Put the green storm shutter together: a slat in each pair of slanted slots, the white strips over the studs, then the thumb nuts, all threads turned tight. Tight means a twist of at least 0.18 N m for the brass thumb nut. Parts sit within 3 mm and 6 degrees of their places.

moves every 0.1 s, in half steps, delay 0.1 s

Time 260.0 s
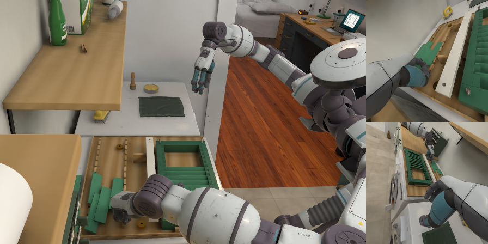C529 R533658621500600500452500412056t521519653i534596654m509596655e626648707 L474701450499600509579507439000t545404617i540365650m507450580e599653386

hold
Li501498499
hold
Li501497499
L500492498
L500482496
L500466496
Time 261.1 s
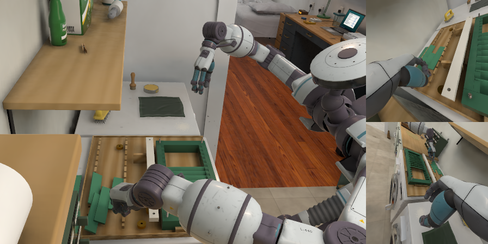C529 R533658621500600500452500412056t521519653i534596654m509596655e626648707 L474691451499600509579506439000t545404617i541362649m507450580e598650386

L485462593494482497500e455458535
L482464601492480499500e451460542
L481462603492480499500e450456548
L485478589494482499500
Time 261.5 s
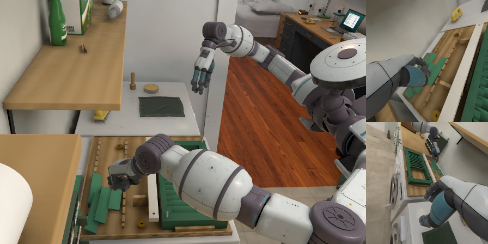C529 R533658621500600500452500412056t521519653i534596654m509596655e626648707 L471683469500600504586502450000t545404617i540364649m507450580e589641393

L489500571494486499500
L493528543496490500500
L496544518
L500552502e500520496
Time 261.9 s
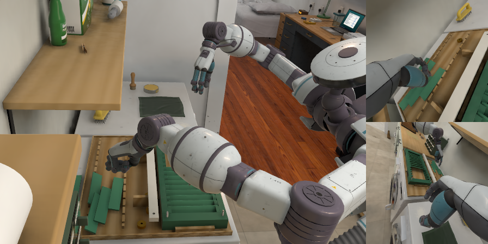C529 R533658621500600500452500412056t521519653i534596654m509596655e626647707 L468682485501600500592499460000t545404617i540363649m507450580e580637402

L500546498e503516494
L500528500e502510496
L500510502
hold
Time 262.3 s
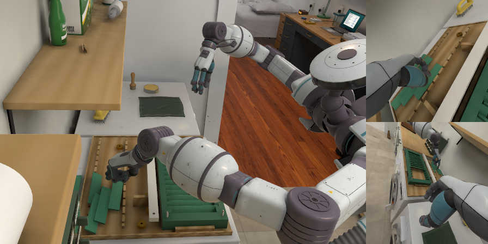C529 R533658621500600500452500412056t521519653i534596654m509596655e626649707 L468692485500600500592500460000t545404617i540363649m507450580e580641401

Li500500501
hold
hold
L502516498
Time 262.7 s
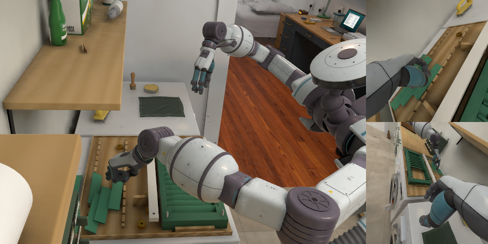C529 R533658621500600500452500412056t521519653i534596654m509596655e626648707 L468692485500600500592500460000t545404617i541363650m507450580e580641401

L502530498
L500534498
L500524500
L500514500
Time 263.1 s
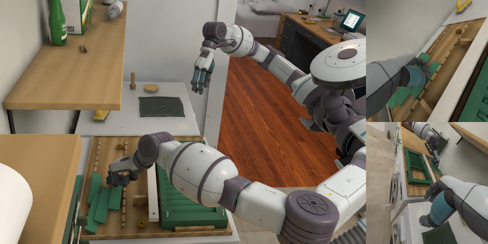C529 R533658621500600500452500412056t521519653i534596654m509596655e626648707 L468697485500600500592500460000t545404617i540363650m507450580e580643401

hold
hold
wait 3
L500502500
hold
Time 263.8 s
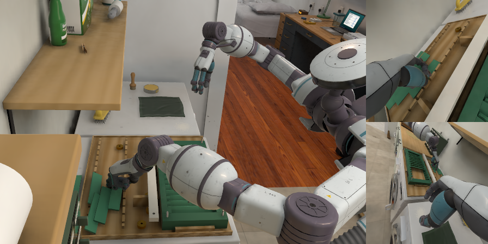C529 R533658621500600500452500412056t521519653i534596654m509596655e626648707 L468699485500600500592500460000t545404617i540363650m507450580e581644401

L500502500
L500502500
hold
L500502500
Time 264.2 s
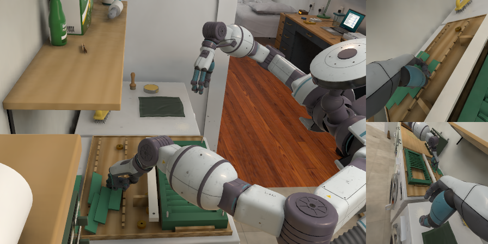C529 R533658621500600500452500412056t521519653i534596654m509596655e626648707 L468699485500600500592500460000t545404617i540363650m507450580e580644401

hold
L500502500
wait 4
L504500500
L506498501
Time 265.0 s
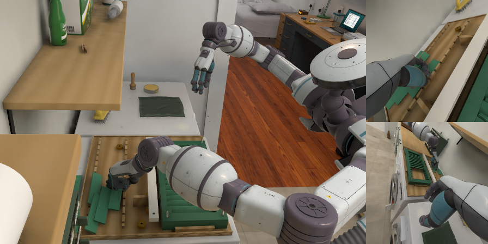C529 R533658621500600500452500412056t521519653i534596654m509596655e626648707 L468700485500600500592500460000t545404617i540363650m507450580e580645401

L508498501
L508500501
L508500501
L508500501i500501500
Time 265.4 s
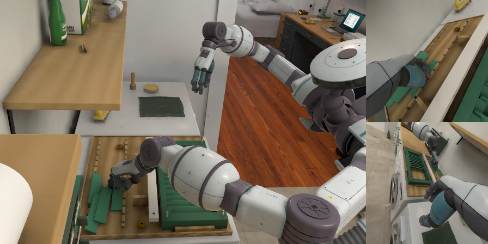C529 R533658621500600500452500412056t521519653i534596654m509596655e626648707 L470699485500600500592500460000t545404617i540362650m507450580e581645400

L500500500i500502500
hold
Li500503500
hold
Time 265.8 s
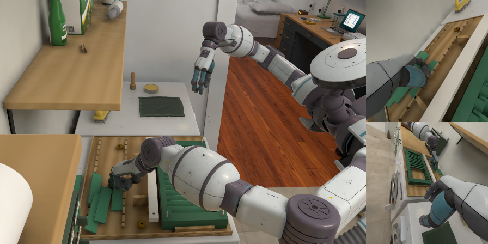C529 R533658621500600500452500412056t521519653i534596654m509596655e626648707 L470699485500600500592500460000t545404617i540363649m507450580e581645400

Li500503501
Li500503501
Li501504502
L502504498
L502510498
L504514500
L504516500500502500500
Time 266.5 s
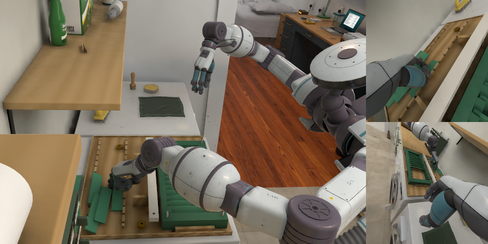C529 R533658621500600500452500412056t521519653i534596654m509596655e626648707 L470700485500600500592501460000t545404617i540362649m507450580e582645400

L504516500
L504516500i501507503
L504514500
L504516500i501509504
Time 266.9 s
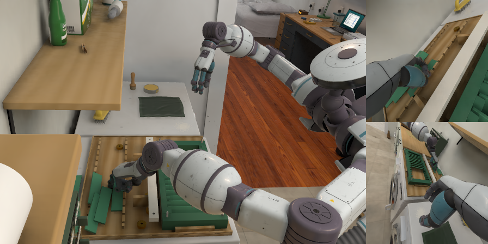C529 R533658621500600500452500412056t521519653i534596654m509596655e626648707 L470701485498600501592502460000t545404617i540360648m507450580e582646399

L504518500i501510504
L504520502i501511504
L504520502
L504522500i501512504
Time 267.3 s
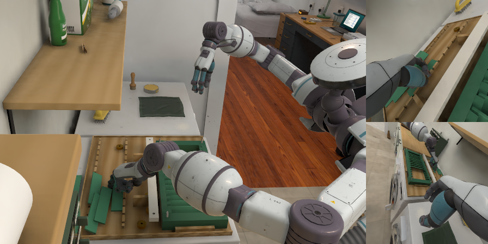C529 R534658621500600500452500412056t521519653i534596654m509596655e626648707 L470701485497600502592504461000t545404617i539360648m507450580e583647398

Li501513504
L504522500i501514505
L504522502
Li502515505
Li502516505
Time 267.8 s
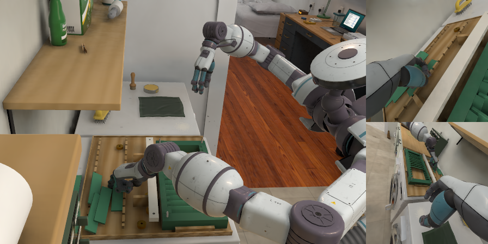C529 R534658621500600500452500412056t521519653i534596654m509596655e626648707 L470702485496600503592505461000t545404617i540361648m507450580e583648398

hold
Li502517506
hold
L504522500i501518506
L504520500
L504516502
L504512502i501518505
L504510502i501519505
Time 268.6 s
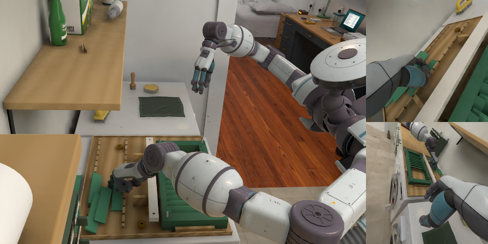C529 R533658621500600500452500412056t521519653i534596654m509596655e626648707 L470701485496600503592505461000t545404617i540362649m507450580e583647398

L504508500
L504504500
L504502500
L504500500
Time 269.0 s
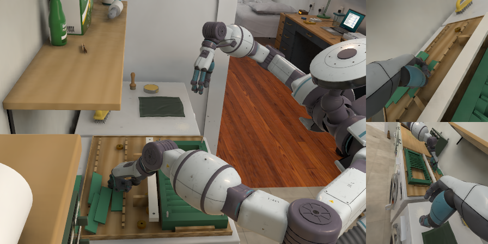C529 R533658621500600500452500412056t521519653i534596654m509596655e626649707 L469701485497600502592503461000t545404617i540364650m507450580e582647399

L504500500
L504498500
L504496498i500515504
L504494498i500514504
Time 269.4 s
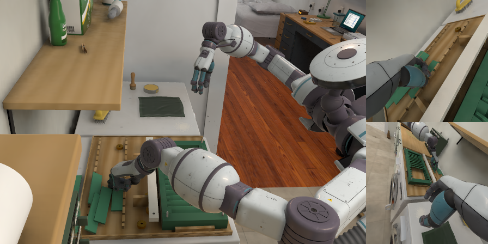C529 R533658621500600500452500412056t521519653i534596654m509596655e626649707 L469700485499600501592502461000t545404617i541366650m507450580e582646400

L504494500i500513504
L504496500i500512503
L504498498i500511503
Li500510503
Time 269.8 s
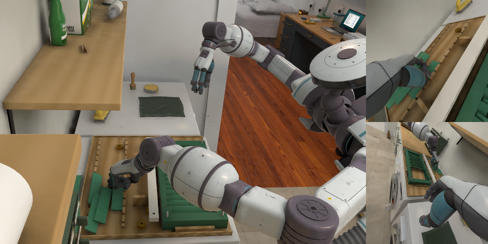C529 R533658621500600500452500412056t521519653i534596654m509596655e626648707 L469699485499600501592501461000t545404617i541368651m507450580e581646400

Li500509503
Li500508502
Li499508502
L502502500i499508502
